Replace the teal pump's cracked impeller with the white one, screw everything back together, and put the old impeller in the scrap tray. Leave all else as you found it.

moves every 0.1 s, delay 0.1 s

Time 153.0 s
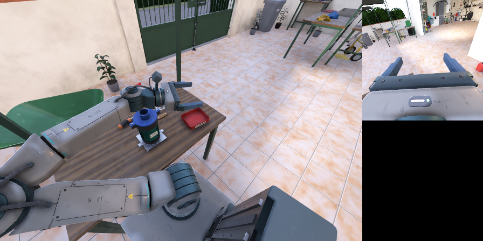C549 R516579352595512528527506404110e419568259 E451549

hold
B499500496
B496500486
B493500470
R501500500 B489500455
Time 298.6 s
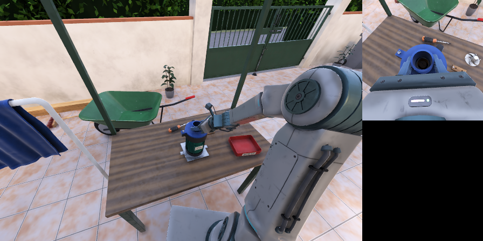C543 R519632381443566549566500575052e559529292 E507542

R500495500
R500495500
hold
hold
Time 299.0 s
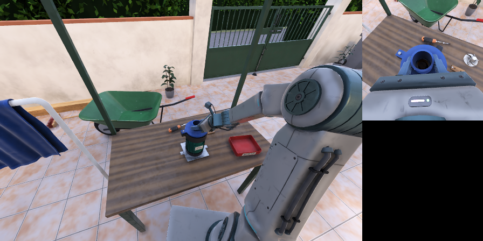C543 R519631382444567550566499575052e558529291 E507542

hold
hold
hold
R500492499
R500484500
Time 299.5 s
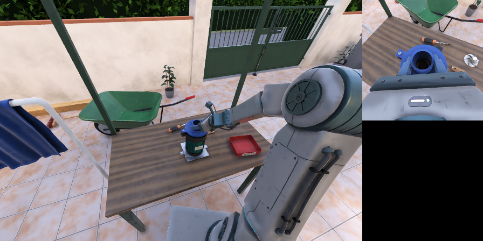C543 R519630382443566549566500575052e558529291 E507542

R499478499
R498474499
R494464498500499500500
R487455496
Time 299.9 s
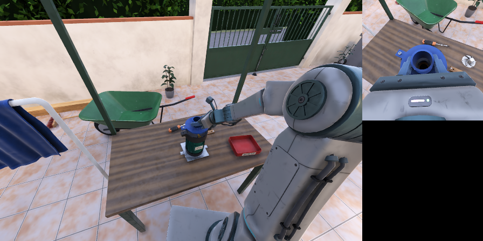C543 R519623381443566549566500575052e554526286 E507542

R477451493500498500500
R469452491
R461459489500498501500
R454469486501498501500
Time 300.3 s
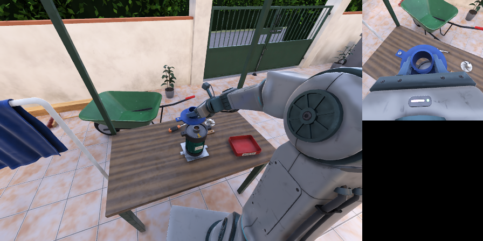C543 R511604379443566548564500577052e546522274 E507542

R449486485501497500500
R447503484500497500500
R451520486500497500500
R456532487500497501500
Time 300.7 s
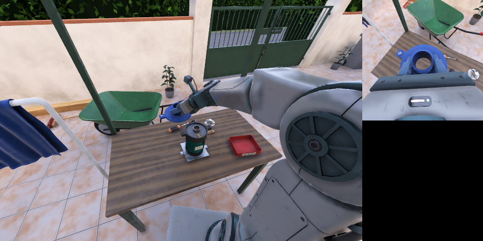C542 R491597373441566546562500579052e540521268 E507542

R463542489500497501500
R469547491500497500500
R476548493e512510544
R481547493499498500500e511513545
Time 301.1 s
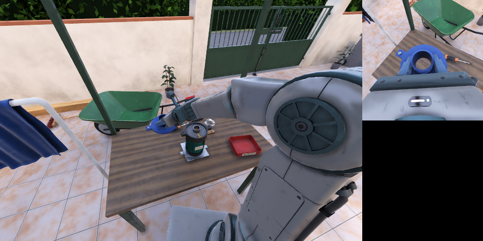C543 R475613369439566544558500581052e542523278 E507542

R485548494499497500500e499514542
R485551495e483516539
R485554495500498500500
R489555496501498500500
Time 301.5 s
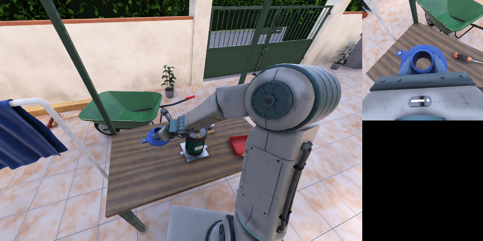C543 R467633366437566541555501583052e541529296 E507542

R491556497501497500500
R493556498
R495553499500498500500
R497547499
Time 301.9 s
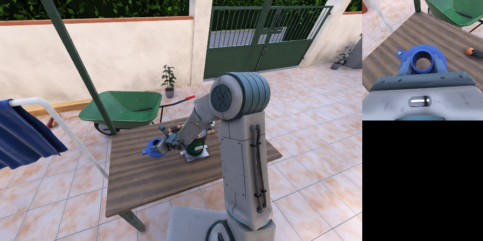C543 R463656365436566540553500585052e530539313 E507542

R498538499500499500500
R499529499
R500523499
R500520499
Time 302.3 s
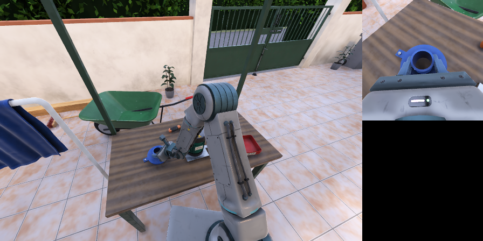C543 R462673364435566539551500586052e523551324 E507542

R500517500
R500514500
R500510499
R500505499
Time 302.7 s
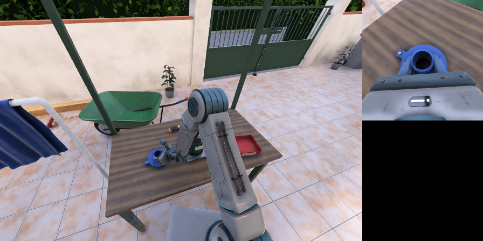C543 R462680364435566539551500586052e520557329 E507542

hold
hold
R501504500500499499526
hold
R500503500
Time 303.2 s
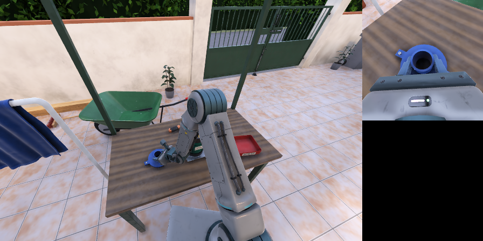C542 R462681364435565539551501586056e519558330 E507542

hold
hold
hold
R505488497e508489494
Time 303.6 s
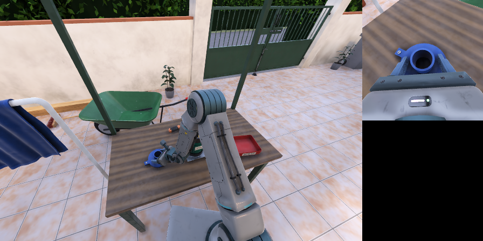C543 R462682364435566538551500586078e519558330 E507542

R509476495e515478486
R514464492e520468476
R517458490500501500500e522464469
R520452490
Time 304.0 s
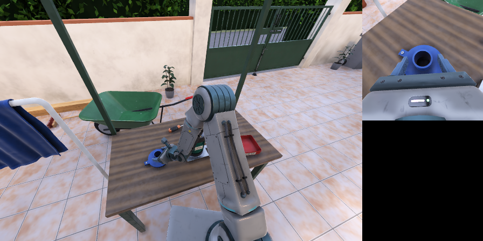C543 R465673362435566538551500586078e524551324 E507542

R521449490500502500500
R522448492499502499500
R523447492499502499500
R524447494500502500500
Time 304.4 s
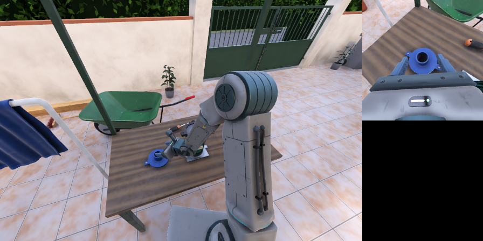C543 R473653358436566540553500585078e534534306 E507542

R524447496500503501500
R525448497500503500500
R527448498500503500500
R529449500500503500500
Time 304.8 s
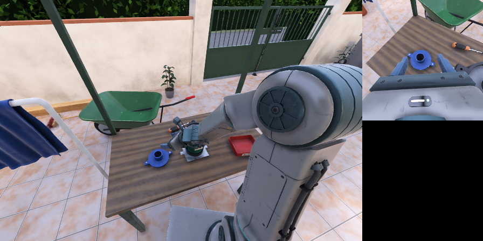C543 R483631357438566542556500583078e541524281 E507542

R531452502500503500500
R535455505500503500500
R538459509499503500500
R542468516499503500500
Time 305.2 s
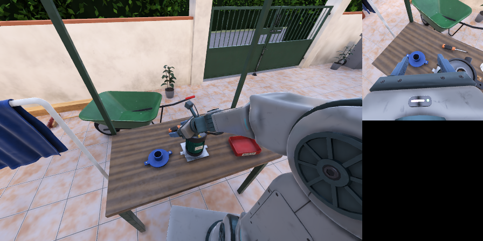C542 R496611357440566545560500580078e539521260 E507542

R545481523500503500500
R544503528500503500500
R538523530500503500500
R529539529500503500500
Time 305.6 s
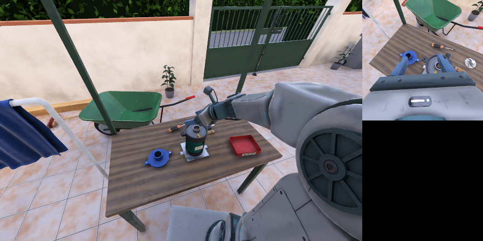C542 R514603366442566547563500578078e540521262 E507542

R520545526
R511544520501502500500
R504539516
R498530510500501499500
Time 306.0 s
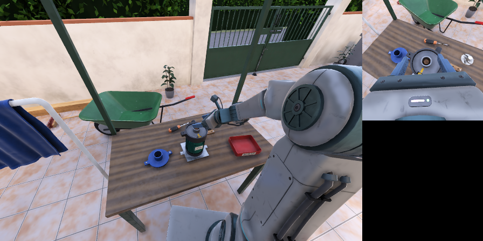C543 R523620376443566549565500576078e549524281 E507542

R495523507
R494519505
R494518505
R494516505
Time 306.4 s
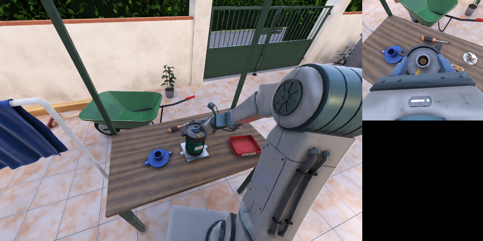C542 R521632380444566550566500575078e553528292 E507542

R495513504
R497508502
hold
hold
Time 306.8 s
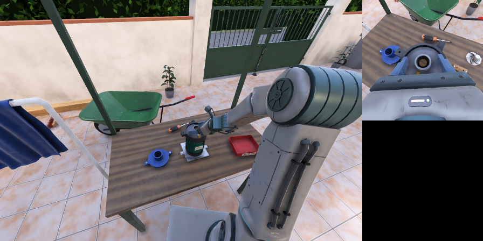C543 R519636381444566550566500575078e553530296 E507542

hold
R501501500500500500460
R502502500500500500460
R501501500500501500460
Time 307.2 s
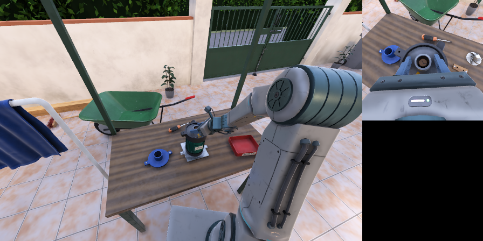C543 R520637381444566550566500575045e553530296 E507542

R501501500500501500490
R500501500500500500490
R500501500500499500490
hold
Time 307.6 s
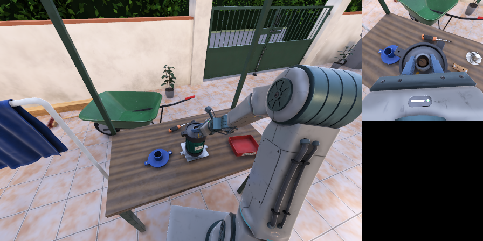C542 R520637381444566550566500575040e554530296 E507542

hold
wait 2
R500493500
R500486500
R499479500
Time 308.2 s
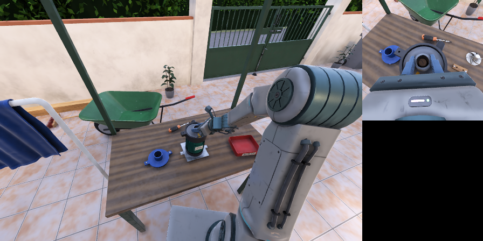C543 R520634381444566550566500575040e553529294 E507542

R495477501
R482477506500498500500
R467479510500497500500
R454487514500495500500
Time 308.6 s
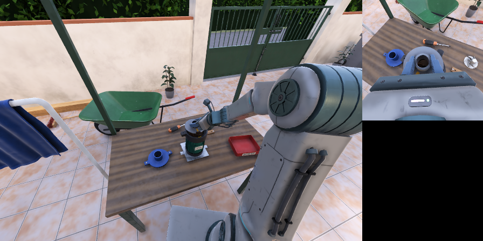C542 R515626383443566549565500576040e550527290 E507542

R449496516500495499500
R447506516499494499500
R447513516499493500500
R448518515500493500500
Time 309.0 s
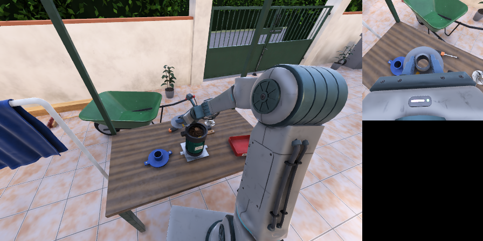C542 R495626389440568543558500581040e546529296 E507542

R451522515500493500500
R453525514500492500500
R454528514500492500500
R455531514501492500500
